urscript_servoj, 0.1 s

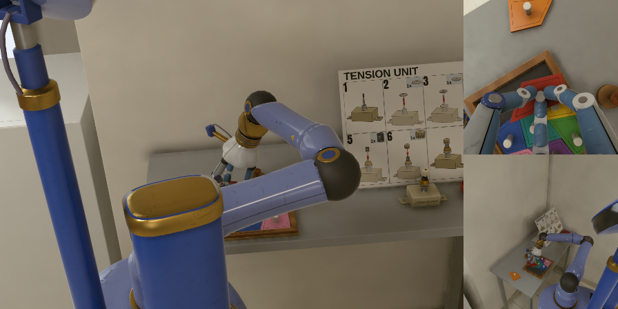R joints 110 76 94 121 118 -67 -97, 380 -218 69, 29 29 -91, 28 -94 -21, 10, tips 0 -14 146, 11 6 146, -10 6 146. Torso joints 470. Camera -951 113 994, 82 -22 -52, -29 -95 -7
servoj([1.9144, 1.3338, 1.6369, 2.1104, 2.0626, -1.1620, -1.6874])
rq_move(237)
set_thumb([0.000, -0.014, 0.146])
set_index([0.011, 0.006, 0.146])
set_middle([-0.010, 0.006, 0.146])
set_torso([0.470])

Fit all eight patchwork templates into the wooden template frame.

servoj([1.8687, 1.3638, 1.6366, 2.0819, 2.0865, -1.2302, -1.8361])
rq_move(255)
set_thumb([0.000, -0.009, 0.144])
set_index([0.006, 0.002, 0.144])
set_middle([-0.003, 0.001, 0.142])
